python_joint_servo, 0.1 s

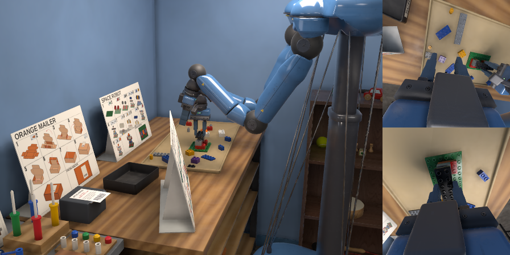R joints -7 16 97 0 -112 98, 520 -163 84, 0 -1 -100, -100 2 0, 31. L joints -18 24 107 0 -114 18, 563 58 207, 27 -9 -96, -1 -100 9, 44. Torso joints 715. Base. Camera 251 1839 706, 15 -95 -28, -99 -16 0
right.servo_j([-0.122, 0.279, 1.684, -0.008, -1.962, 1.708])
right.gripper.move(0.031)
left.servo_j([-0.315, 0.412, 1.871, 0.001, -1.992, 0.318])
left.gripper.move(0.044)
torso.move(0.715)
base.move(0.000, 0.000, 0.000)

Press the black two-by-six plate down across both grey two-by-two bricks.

right.servo_j([-0.126, 0.270, 1.665, 0.000, -1.934, 1.738])
right.gripper.move(0.000)
